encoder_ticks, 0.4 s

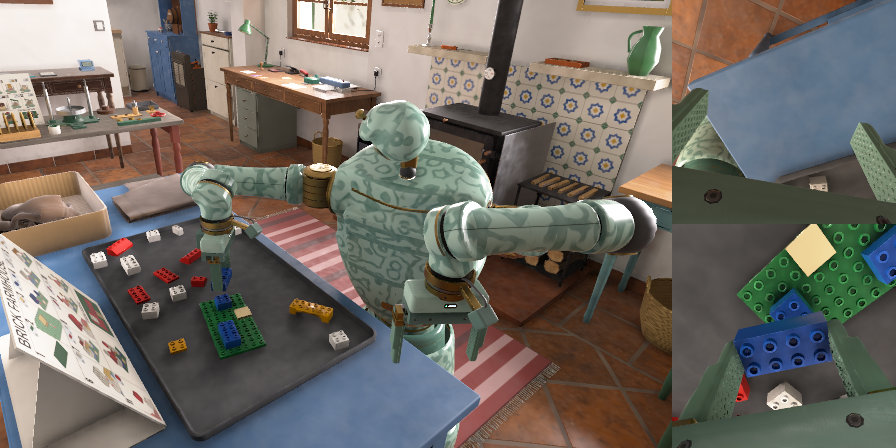R joints 110 68 -72 122 148 -133 -12, 471 -310 89, 0 -1 -100, 90 44 0, 62. L joints 148 36 -112 92 -96 111 -133, 568 196 181, 1 0 -100, 53 -85 1, 110. Torso joints 129. Base. Camera 1105 281 664, -80 -39 -46, -46 89 4
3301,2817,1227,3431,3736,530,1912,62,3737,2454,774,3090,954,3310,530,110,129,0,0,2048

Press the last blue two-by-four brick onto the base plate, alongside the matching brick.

3238,2596,1252,3328,3665,523,1746,52,3738,2454,774,3090,955,3310,530,110,129,0,0,2048
